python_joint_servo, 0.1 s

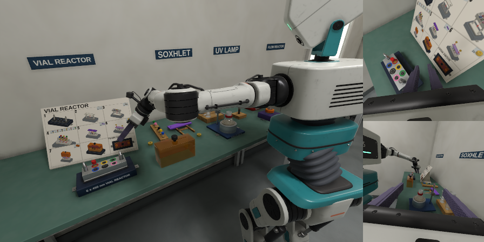R joints 34 38 -16 95 127 -80 117, 449 -102 1085, -8 99 -7, 100 8 3, 128. L joints 79 111 -88 103 -130 68 79, 290 769 954, 16 65 -74, 97 -25 0, 27. Torso joints 352. Base. Camera -448 614 1331, 90 -17 -41, -20 -98 -5
right.servo_j([0.589, 0.665, -0.280, 1.660, 2.212, -1.397, 2.034])
right.gripper.move(0.128)
left.servo_j([1.375, 1.942, -1.543, 1.795, -2.267, 1.184, 1.380])
left.gripper.move(0.027)
torso.move(0.352)
base.move(0.000, 0.000, 0.000)

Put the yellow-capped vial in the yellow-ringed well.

right.servo_j([0.591, 0.665, -0.280, 1.661, 2.212, -1.397, 2.036])
left.servo_j([1.376, 1.904, -1.535, 1.874, -2.282, 1.182, 1.382])
torso.move(0.351)
